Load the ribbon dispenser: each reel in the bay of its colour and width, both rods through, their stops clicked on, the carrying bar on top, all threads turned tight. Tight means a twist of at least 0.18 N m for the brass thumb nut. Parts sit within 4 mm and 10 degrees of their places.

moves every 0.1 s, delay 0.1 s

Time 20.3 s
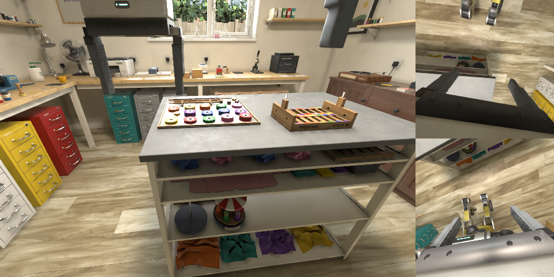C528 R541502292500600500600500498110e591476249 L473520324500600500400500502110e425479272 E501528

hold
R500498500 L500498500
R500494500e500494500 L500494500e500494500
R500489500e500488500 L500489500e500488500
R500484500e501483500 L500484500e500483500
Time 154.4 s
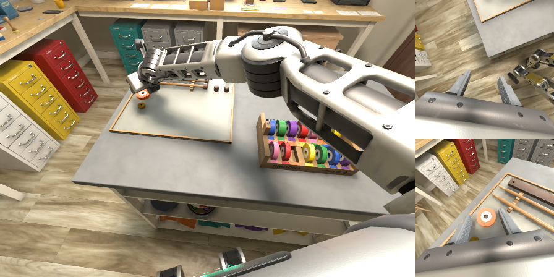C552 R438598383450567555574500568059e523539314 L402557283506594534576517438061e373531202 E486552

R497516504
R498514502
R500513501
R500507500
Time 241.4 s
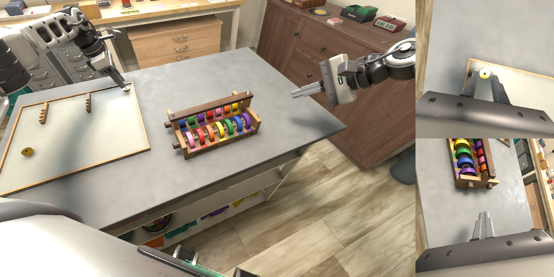C552 R561581353437568538470433568000e612533262 L420601392524597510540500408031e412539315 E518552

L502516501
L499508500
hold
L500500500
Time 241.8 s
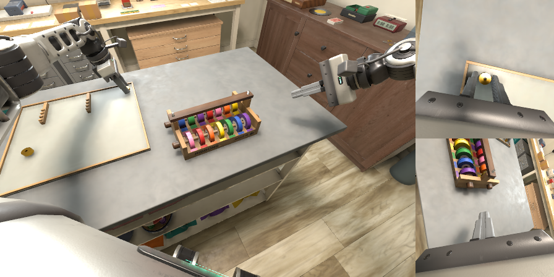C552 R561581353437568538470433568000e612533262 L420606392524597510540500408031e413541315 E518552

hold
L500500500500500500486
hold
hold
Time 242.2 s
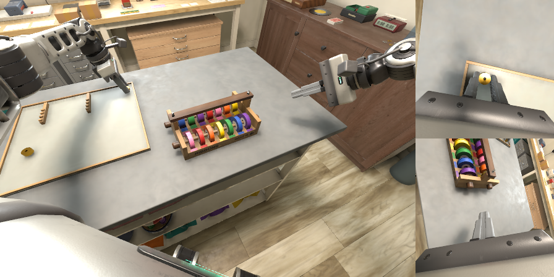C552 R561581353437568538470433568000e612533262 L420606392524597510540500408025e413541315 E518552

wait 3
L505487498500501500500
L513474496500502500500
L529471490500503500500
L546475484500503500500
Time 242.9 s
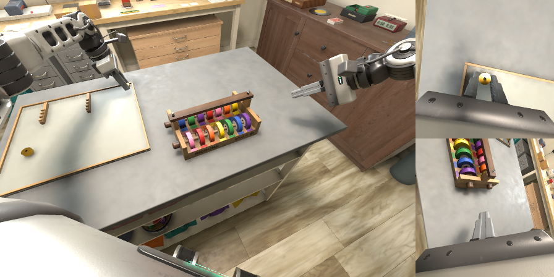C552 R561581353437568538470433568000e612533262 L424598390524597510538500408025e408537313 E518552

L554478481500502500500
L556481481500502499500
L557483481500503499500
L558484481
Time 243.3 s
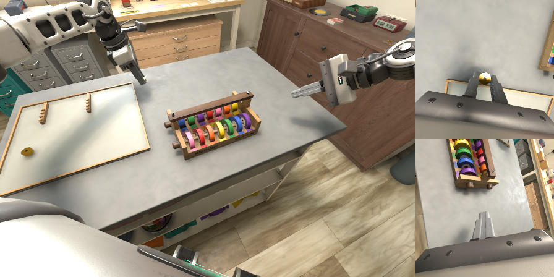C552 R561581353437568538470433568000e612533263 L448589382524597509535500406025e406534312 E518552

L557485481500502500500
L557486480499502500500
L557486481499502499500
L557487481500502499500
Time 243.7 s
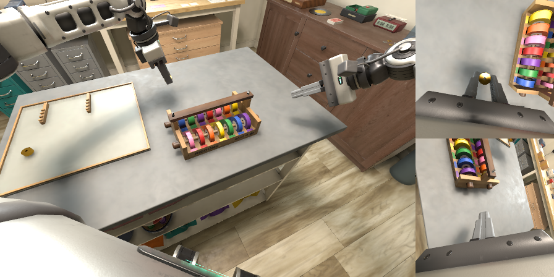C552 R561581353437568538470433568000e612533262 L470583375524597508532500405025e411532315 E518552

L557489480500502500500
L558489480500502500500e532492513
L558489481500502500500e537492512
L557490481500502500500e539494510
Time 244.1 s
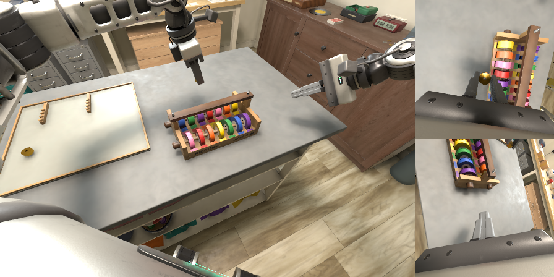C552 R561581353437568538470433568000e612533262 L499578365525597508529500404025e428529322 E518552

L557492481500502499500e542493508
L555494481500503499500
L543499485500503500500
L529502490500503500500
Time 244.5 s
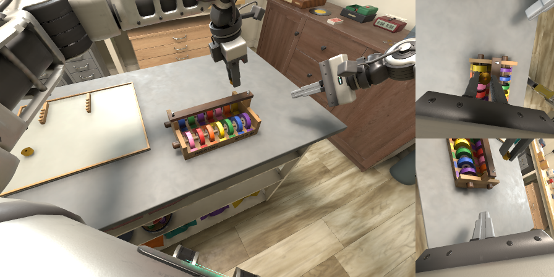C552 R561581353437568538470433568000e612533262 L521574358525597506526500403025e442526324 E518552

L514503495
hold
hold
hold
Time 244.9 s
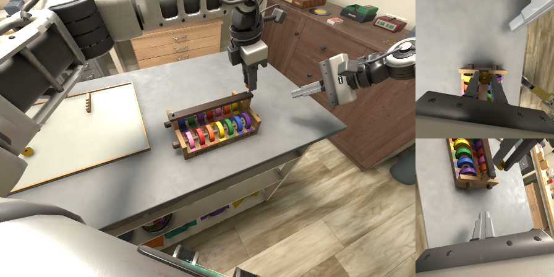C552 R561581353437568538470433568000e612533262 L529575355525597506524500403025e449527324 E518552

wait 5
L500501500
L500503500
L500506500
L501508500
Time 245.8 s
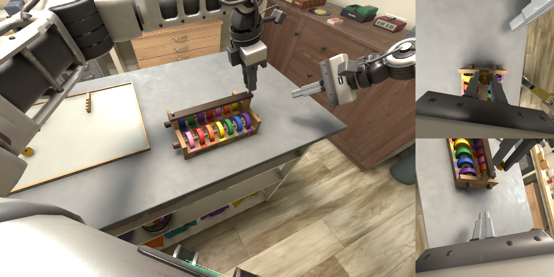C552 R561581353437568538470433568000e612533262 L529576355525597506523500403025e449528325 E518552

L501509500
L500508500
L500505500
hold
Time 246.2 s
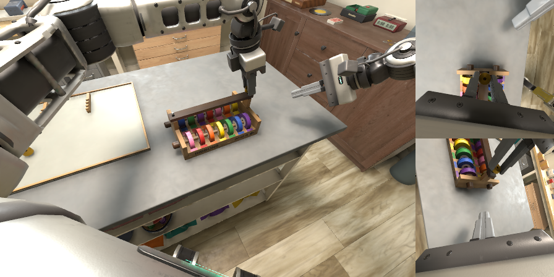C552 R561581353437568538470433568000e612533262 L530579355525597506523500403025e449529325 E518552

hold
L499500500500500500510
L499500500500500500507
hold
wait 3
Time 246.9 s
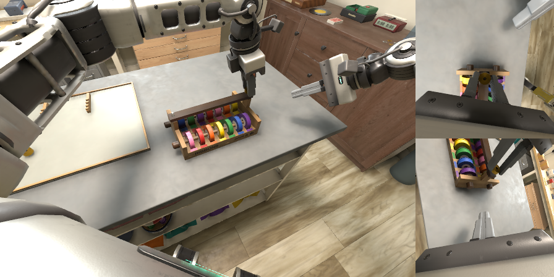C552 R561581353437568538470433568000e612533262 L529580355525597506523500403032e449529325 E518552

L499499500
L490491498500499500500
L478483495500497500500
L460484491499490502500
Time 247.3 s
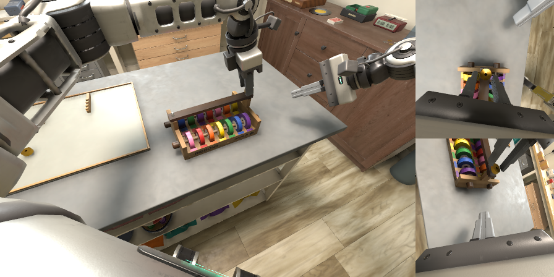C552 R561581353437568538470433568000e612533262 L524576354525597506526500403032e443527324 E518552

L446490488497484503500
L439497487496482503500
L438500486497484502500
L439503486497486502500
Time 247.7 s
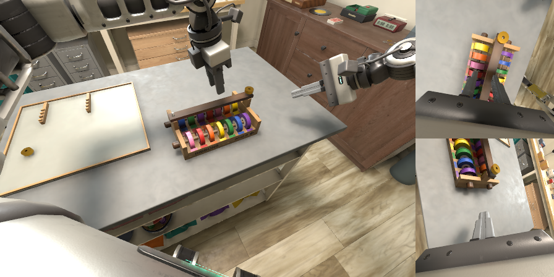C552 R561581353437568538470433568000e612533262 L499574348520598508548498413032e420526319 E518552

L439504486497487502500
L438506486497487502500
L438507486497488502500
L439508486497488503500
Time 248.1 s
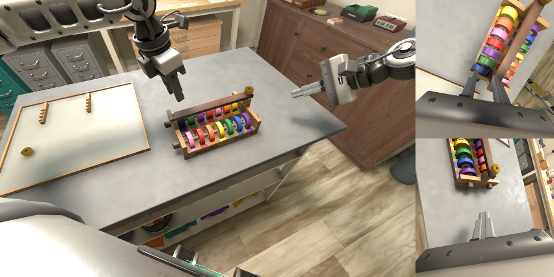C552 R561581353437568538470433568000e612533262 L472576342516598508565496424032e398528306 E518552

L439509486497489503500
L439510486498489502500
L440510486498489502500
L440510486498489502500
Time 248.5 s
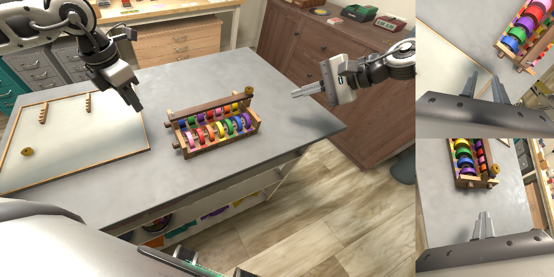C552 R561581353437568538470433568000e612533262 L445580336511599507577496437032e383529286 E518552

L440510487498489502500
L440511487497489502500
L440511486497488502500e487501458
L440512486498488503500e491502460
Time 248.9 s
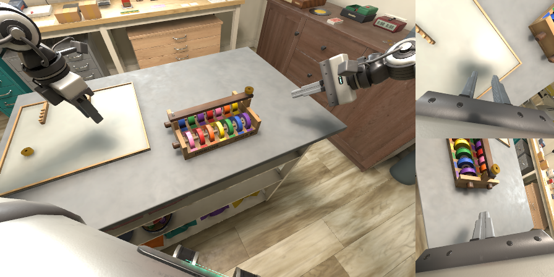C552 R561581353437568538470433568000e612533262 L421584330508600505586496449032e376529270 E518552

L440512486498487503500e494501465
L441513486497486502500e496498469
L441514487498486502500e498499475
L441516487497484503500e499499481
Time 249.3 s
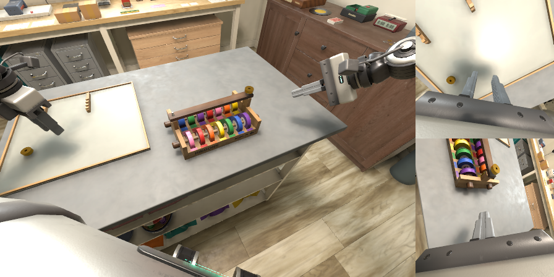C552 R561581353437568538470433568000e612533262 L391591323504600503596497471032e373529251 E518552

L444516487497482504500e500498488
L457515490498488503500e500498492
L472513493499495501500e499502496
L486507497e500501498
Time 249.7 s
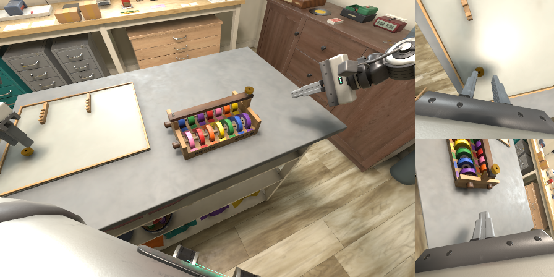C552 R561581353437568538470433568000e612533262 L373597318500600500599500488032e373529248 E518552

hold
hold
L501500500
hold
